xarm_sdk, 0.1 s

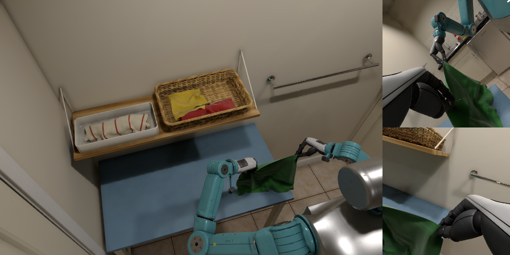R 415 -62 281, 9 47 -88, 100 -2 9, 0, tips 15 45 124, 22 51 126, 5 47 125. L 409 170 263, 14 -33 -93, -14 93 -35, 0, tips 15 -45 122, 22 -54 125, 3 -51 123. Base. Camera -132 550 1386, 60 -14 -79, -27 -96 -3
right.set_servo_cartesian([414.6, -61.6, 281.1, 174.1, -27.8, 91.5])
right.set_gripper_position(0)
right.move_thumb(14.7, 45.4, 123.9)
right.move_index(22.1, 51.1, 125.9)
right.move_middle(4.6, 46.8, 124.8)
left.set_servo_cartesian([409.4, 169.9, 263.4, -159.4, 5.0, -169.6])
left.set_gripper_position(0)
left.move_thumb(15.3, -45.1, 122.0)
left.move_index(21.7, -53.9, 124.8)
left.move_middle(3.5, -51.0, 122.9)
base.move(0.0, 0.0, 0.0)

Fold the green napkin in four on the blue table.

right.set_servo_cartesian([428.0, -62.6, 266.1, 172.4, -27.7, 92.3])
right.move_thumb(20.3, 80.7, 103.3)
right.move_index(17.6, 23.8, 111.4)
right.move_middle(5.1, 35.2, 117.6)
left.set_servo_cartesian([424.6, 168.9, 248.5, -159.2, 6.0, -169.6])
left.move_thumb(20.0, -74.6, 105.0)
left.move_index(19.1, -31.4, 113.0)
left.move_middle(4.5, -44.1, 118.9)
base.move(0.0, 0.1, 0.0)
